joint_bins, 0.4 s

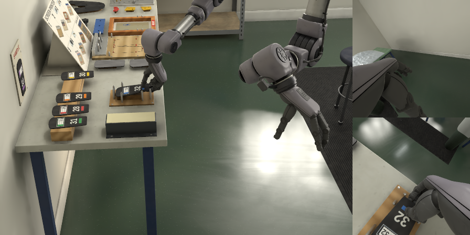R joints -28 14 101 8 -79 -130, 190 -413 48, 33 -50 -80, -61 53 -59, 5, tips 15 36 124, 21 58 125, 5 55 124, -12 43 55, -28 40 51. L joints 11 -2 94 -43 -98 96, 463 377 257, 19 7 -98, 18 -98 -4, 96, tips 15 12 123, 26 -105 124, 5 -106 125, -16 -106 122, -40 -102 103. Torso joints 666. Base. Camera 1572 876 1040, -66 -54 -52, -63 78 -1

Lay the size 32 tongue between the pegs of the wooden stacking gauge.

141 143 121 170 102 120 92 128 119 128 129 138 129 128 138 129 128 126 135 128 127 133 128 128 128 128 128 128 255 128 128 128 128 128 128 128 128 128 128 128 128 128 128 128 128 128 128 128
